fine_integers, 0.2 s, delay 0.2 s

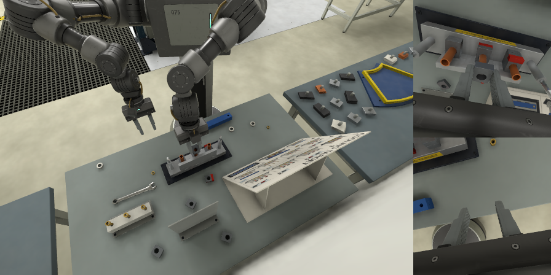R 516 -197 112, 31 14 -94, 41 -91 0, 42. L 613 -2 113, 16 7 -98, -41 91 0, 27. Base. Camera 961 40 741, -53 1 -85, 3 100 -1
51636,-19746,11248,-29569,-6265,-5224,4237,61278,-151,11348,-6179,29041,483,2738,0,0,0

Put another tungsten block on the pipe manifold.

51624,-19764,11250,-29560,-6262,-5235,4237,60792,-332,10829,-6051,28484,696,0,-1,0,0
